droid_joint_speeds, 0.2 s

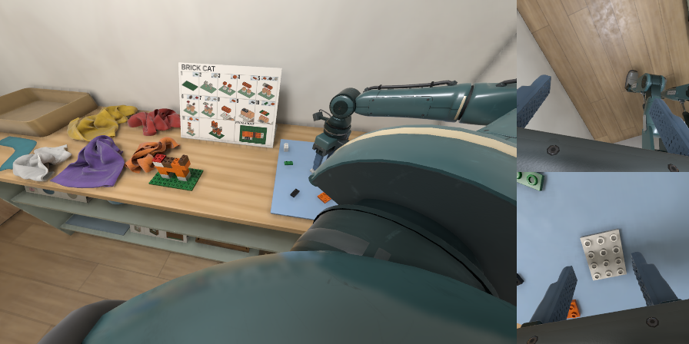R joints 67 113 -83 119 91 -74 13, 243 -513 58, 0 0 -100, -13 -99 0, 62. L joints 19 103 -5 107 106 -99 16, 336 469 225, 0 0 -100, 0 -100 0, 110. Torso joints 353. Base. Head -44 46. Camera 87 -56 461, 50 -48 -72, -69 -72 0

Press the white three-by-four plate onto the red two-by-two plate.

[-0.01, 0.01, -0.02, 0.00, -0.01, 0.03, -0.01, 0.44, 0.00, 0.00, 0.00, 0.00, 0.00, 0.00, 0.00, 0.00, 0.000, 0.000, 0.000, 0.00, 0.00, 0.00]
